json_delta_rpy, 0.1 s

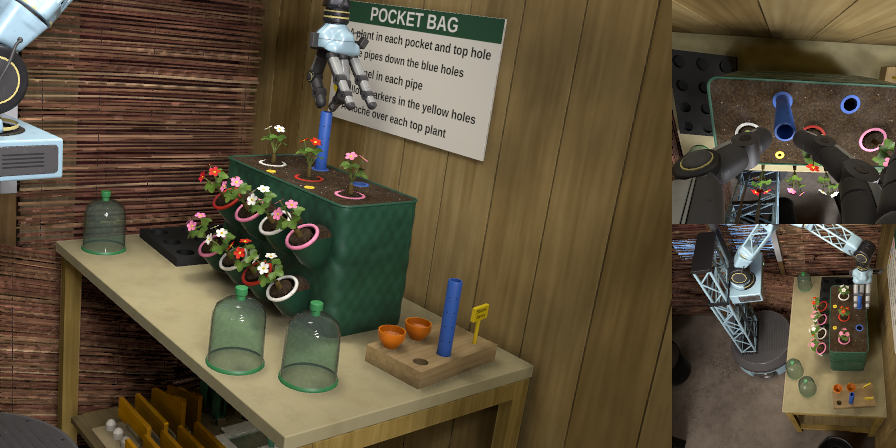R 764 -236 450, 0 -1 -100, -10 -100 1, 22, tips 0 -25 175, 30 123 159, 0 20 178, -30 121 160. Camera -540 -1615 682, 68 68 -27, 72 -68 11

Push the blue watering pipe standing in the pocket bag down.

{"arm": {"grip": 0.10, "thumb": {"thumb_x": 0.0, "thumb_y": 1.4, "thumb_z": -0.4}, "middle": {"middle_x": 0.0, "middle_y": -1.5, "middle_z": 0.0}}}
